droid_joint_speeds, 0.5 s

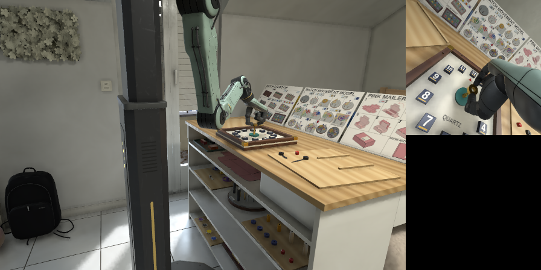R joints -41 10 105 -23 -86 37, 532 301 79, 0 0 -100, 100 -1 0, 12, tips 23 34 129, 23 77 130, 8 54 75, -14 52 67. Torso joints 725. Base. Camera -231 -804 371, 37 90 -25, 93 -38 0

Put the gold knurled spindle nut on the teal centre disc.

[0.01, -0.05, -0.10, 0.02, 0.15, 0.06, 1.00, 0.000, 0.000, 0.000, 0.000, 0.000, 0.000, 0.000, 0.000, 0.000, 0.000, 0.000, 0.000, 0.000, 0.000, 0.000, 0.000]
